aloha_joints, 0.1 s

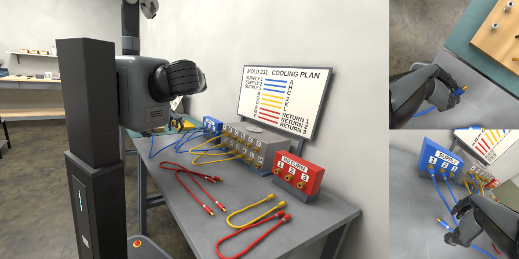R joints 93 -5 -91 51 -102 103 -35, 460 144 907, -1 1 -100, 33 -95 -2, 47, tips 17 15 124, 26 79 125, 6 79 125, -13 41 66. L joints 85 104 -126 129 -105 28 0, 374 261 875, 62 -55 -57, 42 -38 82, 9, tips 17 -36 122, 25 -62 125, 6 -60 124, -14 -43 56. Torso joints 685. Base. Camera -394 -630 1279, 77 56 -30, 61 -79 8
[1.481, 1.821, -2.207, 2.259, -1.838, 0.496, 0.007, 0.09, 0.017, -0.036, 0.122, 0.025, -0.062, 0.125, 0.006, -0.060, 0.124, -0.014, -0.043, 0.056, 1.618, -0.091, -1.596, 0.898, -1.780, 1.797, -0.617, 0.49, 0.017, 0.015, 0.124, 0.026, 0.079, 0.125, 0.006, 0.079, 0.125, -0.013, 0.041, 0.066, 0.685, 0.000, 0.000, 0.000]

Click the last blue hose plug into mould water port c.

[1.480, 1.818, -2.207, 2.258, -1.839, 0.494, 0.010, 0.00, 0.021, -0.067, 0.108, 0.023, -0.043, 0.118, 0.006, -0.044, 0.117, -0.013, -0.043, 0.057, 1.582, -0.186, -1.611, 0.782, -1.857, 1.812, -0.652, 0.50, 0.017, 0.015, 0.124, 0.026, 0.079, 0.125, 0.006, 0.079, 0.125, -0.013, 0.041, 0.066, 0.686, 0.000, 0.000, 0.000]
